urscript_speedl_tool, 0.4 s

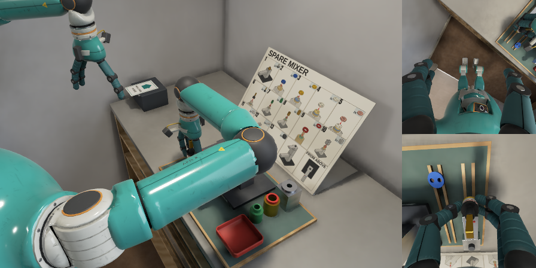R -46 666 735, 0 100 0, -50 0 86, 21, tips 0 -19 145, 12 19 146, -12 19 146. L -289 433 754, 0 100 0, 89 0 -45, 126, tips 0 75 145, 12 -74 147, -12 -74 147. Base. Camera 714, -2 62 78, 100 3 0

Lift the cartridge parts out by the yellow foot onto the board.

speedl(in_tool([-0.001, 0.000, 0.008, 0.00, 0.00, 0.00]), a=5) # right
rq_move(243) # right
set_thumb([0.000, 0.000, 0.000]) # right
set_index([0.000, 0.000, 0.000]) # right
set_middle([0.000, 0.000, 0.000]) # right
speedl(in_tool([0.000, 0.000, 0.000, 0.00, 0.00, 0.00]), a=5) # left
rq_move(0) # left
set_thumb([0.000, 0.000, 0.000]) # left
set_index([0.000, 0.000, 0.000]) # left
set_middle([0.000, 0.000, 0.000]) # left
set_base([0.000, 0.000, 0.000])
